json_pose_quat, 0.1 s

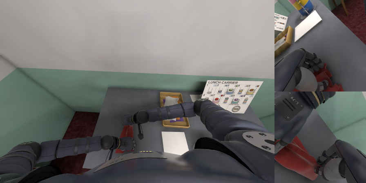R 336 19 80, 19 -7 -98, 13 99 -5, 0, tips 14 38 125, 20 53 126, 4 50 126, -12 47 122, -27 49 110. L 185 41 16, 0 -2 -100, 13 99 -2, 32, tips 15 -25 124, 22 -72 126, 4 -72 126, -13 -72 121, -27 -74 109. Base. Head -9 54. Camera 121 -11 784, 58 -9 -81, -15 -99 0
{"right": {"position": [0.336, 0.019, 0.080], "rotation": [0.099, 0.063, 0.993, -0.030], "gripper": 0.000, "thumb": [0.014, 0.038, 0.125], "index": [0.020, 0.053, 0.126], "middle": [0.004, 0.050, 0.126], "ring": [-0.012, 0.047, 0.122], "little": [-0.027, 0.049, 0.110]}, "left": {"position": [0.185, 0.041, 0.016], "rotation": [0.001, -0.065, -0.998, 0.010], "gripper": 0.032, "thumb": [0.015, -0.025, 0.124], "index": [0.022, -0.072, 0.126], "middle": [0.004, -0.072, 0.126], "ring": [-0.013, -0.072, 0.121], "little": [-0.027, -0.074, 0.109]}, "base": [0.000, 0.000, 0.000], "head": [-0.150, 0.950]}

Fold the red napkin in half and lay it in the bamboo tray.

{"right": {"position": [0.337, 0.019, 0.080], "rotation": [0.099, 0.064, 0.993, -0.031], "thumb": [0.017, 0.058, 0.118], "index": [0.020, 0.041, 0.122], "middle": [0.005, 0.044, 0.123]}, "left": {"position": [0.185, 0.041, 0.012], "rotation": [0.001, -0.065, -0.998, 0.008], "gripper": 0.051, "thumb": [0.015, -0.010, 0.125], "index": [0.021, -0.078, 0.126], "middle": [0.004, -0.077, 0.126], "ring": [-0.013, -0.075, 0.121], "little": [-0.027, -0.076, 0.109]}, "head": [-0.150, 0.947]}
